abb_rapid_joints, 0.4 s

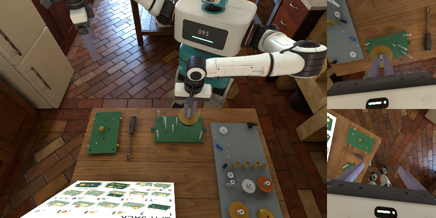R joints 147 47 -126 77 -57 107 -114, 450 -361 357, -1 0 -100, -68 -73 0, 128. L joints 117 25 -108 99 -67 81 92, 437 84 162, 0 0 -100, 41 -91 0, 15. Torso joints 373. Base. Camera 844 210 812, -47 -30 -83, -49 87 -3
T_ROB_R: MoveAbsJ [146.7,46.8,-126.4,76.8,-56.8,107.1,-114.2], vmax, fine, tool0;
T_ROB_R: g_MoveTo 128.0;
T_ROB_L: MoveAbsJ [116.9,24.7,-108.4,99.1,-66.7,80.5,92.4], vmax, fine, tool0;
T_ROB_L: g_MoveTo 15.2;
Set_torso [372.9];
Set_base [0.0,0.0,0.0];

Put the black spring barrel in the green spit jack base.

T_ROB_L: MoveAbsJ [116.4,24.7,-108.6,99.2,-67.2,80.0,92.6], vmax, fine, tool0;
T_ROB_L: g_MoveTo 0.5;
